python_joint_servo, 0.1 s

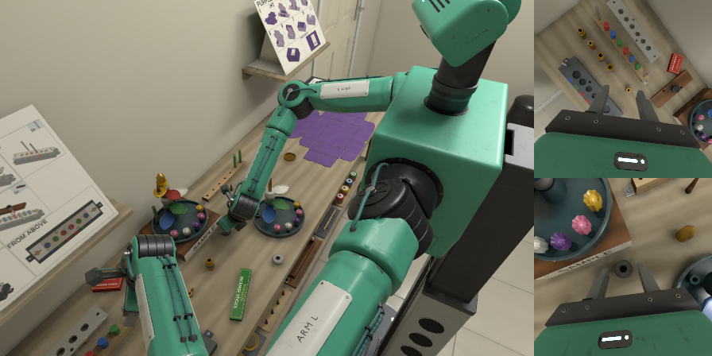R joints 77 -5 -126 79 50 -66 -60, 577 78 44, 49 -11 -87, -22 -98 0, 54. L joints 51 83 -64 117 55 -75 -99, 514 515 254, 33 27 -90, 65 -76 1, 51. Torso joints 784. Base. Camera 72 670 975, 37 -64 -67, -87 -49 0
right.servo_j([1.348, -0.086, -2.193, 1.379, 0.866, -1.147, -1.047])
right.gripper.move(0.054)
left.servo_j([0.894, 1.443, -1.121, 2.047, 0.951, -1.309, -1.736])
left.gripper.move(0.051)
torso.move(0.784)
base.move(0.000, 0.000, 0.000)

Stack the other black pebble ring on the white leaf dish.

right.servo_j([1.294, -0.083, -2.178, 1.315, 0.832, -1.130, -1.083])
